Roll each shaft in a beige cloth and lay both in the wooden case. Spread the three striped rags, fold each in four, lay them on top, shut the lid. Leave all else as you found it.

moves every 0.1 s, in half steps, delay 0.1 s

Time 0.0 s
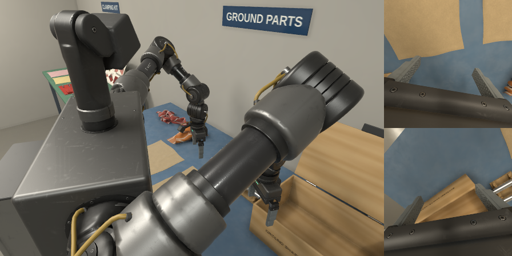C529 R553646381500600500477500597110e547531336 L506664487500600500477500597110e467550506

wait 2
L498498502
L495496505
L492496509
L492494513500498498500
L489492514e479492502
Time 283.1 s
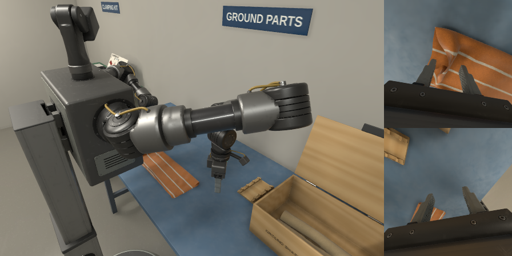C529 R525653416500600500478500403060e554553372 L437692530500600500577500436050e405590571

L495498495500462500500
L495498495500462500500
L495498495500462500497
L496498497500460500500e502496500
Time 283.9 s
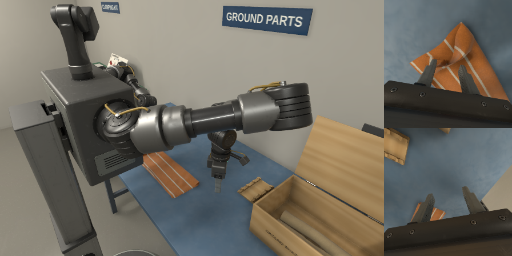C529 R525653416500600500478500403060e554553372 L436691529500600500599500484047e404591571

L498524498500492500500
L498526500
L498522500
L500514500
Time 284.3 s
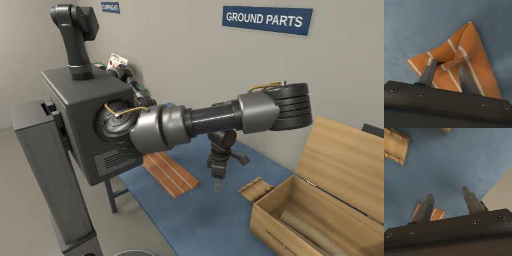C529 R525653416500600500478500403060e554553372 L435696528500600500600500493047e404595571

L500508500
L500504500
L500504500
hold
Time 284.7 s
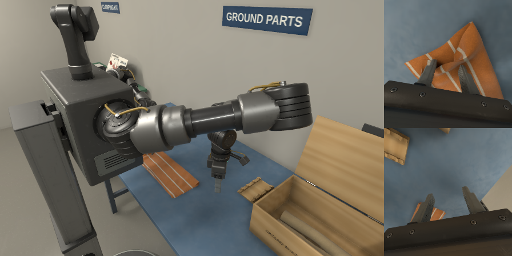C529 R525653415500600500478500403060e554553372 L435697528500600500600500493047e404596570

hold
L498504500500498500506
L494504499500498500512
L492504501
L490504500500502498515
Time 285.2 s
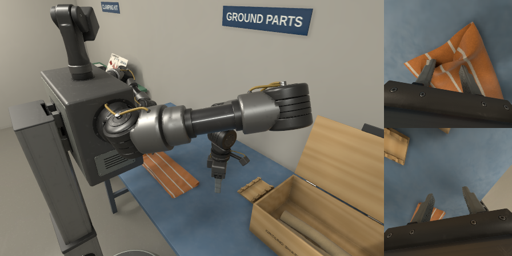C529 R525653415500600500478500403060e554553372 L435697528499600500600501494057e404596570

L489504502
L487504502500500500506
L489504502
L490504500500500500506
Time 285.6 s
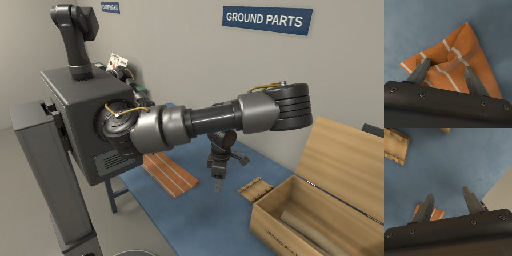C529 R525653415500600500478500403060e554553372 L433697528500600500600500493071e402596571

L490504500
L490504500500500500507
L490504500
L489504502500500500507
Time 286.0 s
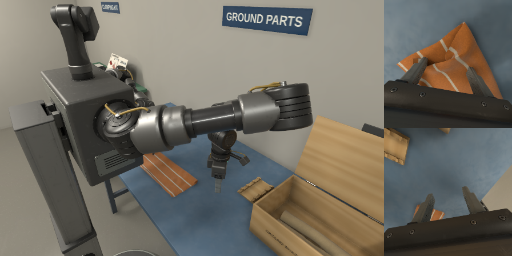C529 R525653415500600500478500403060e554553372 L432697528499600500600501493083e401596571

L489504502
L489504502
hold
L496502501
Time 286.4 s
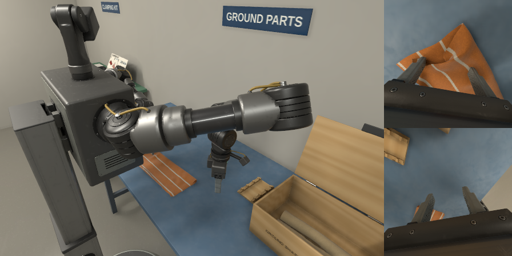C529 R525653415500600500478500403060e554553372 L430697529499600500600501493090e400596571

L498492500
L498482500500502498497
L502474502500508498500
L504474503500514500492
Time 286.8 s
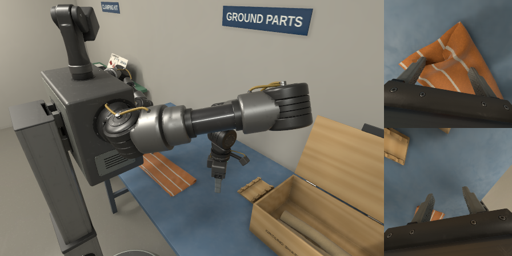C529 R525653416500600500478500403060e554553372 L430695529500600500600500493090e399595572

L506480503500524500500
L507486505500532500495
L509490508500538500500e506484503
L509492508500540500495e508484501
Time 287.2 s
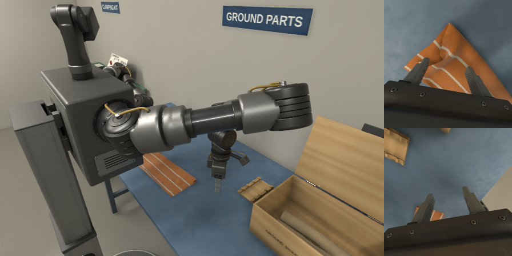C529 R525653416500600500478500403060e554553372 L431691530500600500597500475077e399592572

L509492508500538500500
L509490506500538500494
L509490508500538500500
L509490508500538500495
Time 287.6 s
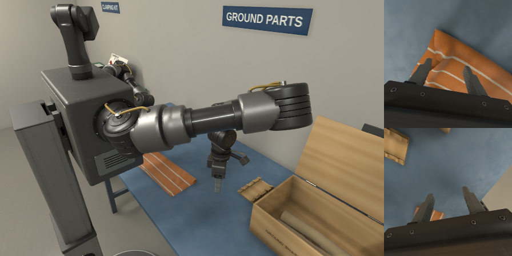C529 R525653416500600500478500403060e554553372 L433690531500600500587500450066e400589573

L509490508500538500500
L509490508500538500495
L509490508500538500500
L507492505500534500500
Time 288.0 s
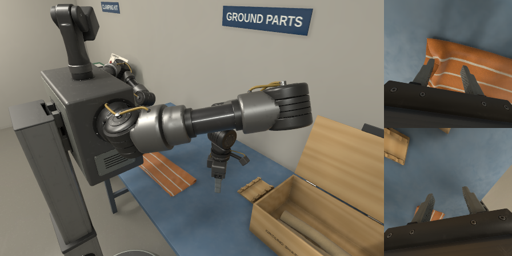C529 R525653416500600500478500403060e554553372 L434688533500600500570500429056e401587573

L506494503500522500500
L502498500500510500500
hold
L500500500
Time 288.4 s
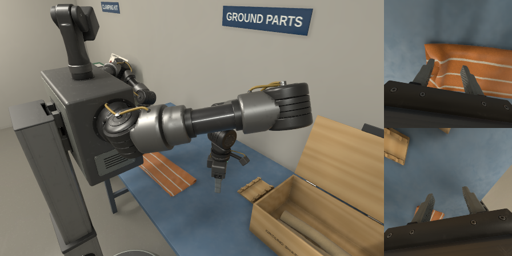C529 R525653416500600500478500403060e554553372 L435687533500600500560500420056e401586573

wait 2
L494502497500484500500
L487504492500468500500e498504500
L482508489500460500500e498504500
L483508491500460500500
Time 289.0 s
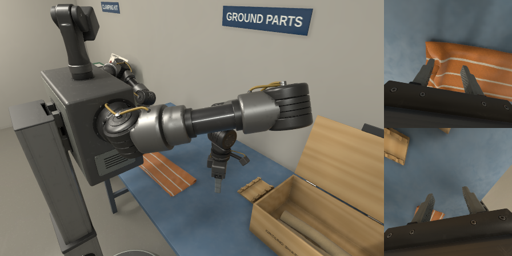C529 R525653416500600500478500403060e554553372 L434687533500600500568500427056e401587573

L483506491500460500500
L483506491500460500500
L484506489500460500500
L483508491500460500500
